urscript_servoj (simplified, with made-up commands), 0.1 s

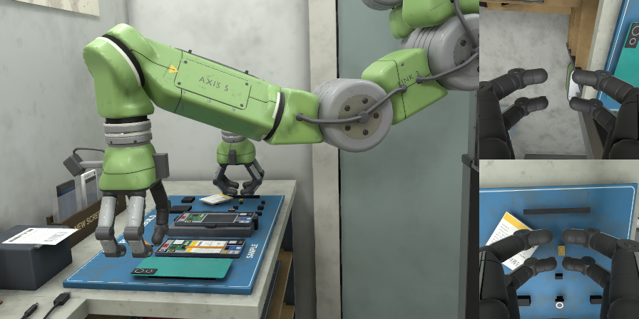R joints -4 -30 65 68 32 -130 -132, 428 -234 38, 0 -25 -97, -100 0 0, 8, tips 18 -14 130, 18 11 129, -18 11 129, -18 -11 129. L joints 20 -18 71 60 60 -148 131, 456 334 110, 0 0 -100, 2 -100 0, 25, tips 18 21 130, 18 -20 131, -18 -20 130, -18 21 131. Torso joints 783. Base. Camera 195 910 349, 19 -96 -19, -98 -19 -5
right: servoj([-0.0738, -0.5240, 1.1330, 1.1938, 0.5672, -2.2756, -2.2993])
right: rq_move(238)
right: set_thumb([0.018, -0.014, 0.130])
right: set_index([0.018, 0.011, 0.129])
right: set_middle([-0.018, 0.011, 0.129])
right: set_ring([-0.018, -0.011, 0.129])
left: servoj([0.3502, -0.3227, 1.2445, 1.0466, 1.0485, -2.5778, 2.2909])
left: rq_move(205)
left: set_thumb([0.018, 0.021, 0.130])
left: set_index([0.018, -0.020, 0.131])
left: set_middle([-0.018, -0.020, 0.130])
left: set_ring([-0.018, 0.021, 0.131])
set_torso([0.783])
set_base([0.000, 0.000, 0.0000])

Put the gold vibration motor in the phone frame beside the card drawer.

right: servoj([-0.0578, -0.5321, 1.1248, 1.2057, 0.5599, -2.2640, -2.3218])
right: rq_move(232)
right: set_index([0.018, 0.014, 0.131])
right: set_middle([-0.018, 0.014, 0.131])
right: set_ring([-0.018, -0.014, 0.131])
left: servoj([0.3501, -0.3222, 1.2436, 1.0471, 1.0476, -2.5773, 2.2903])
left: set_thumb([0.018, 0.020, 0.131])
left: set_index([0.018, -0.020, 0.130])
left: set_middle([-0.018, -0.021, 0.130])
left: set_ring([-0.018, 0.021, 0.130])
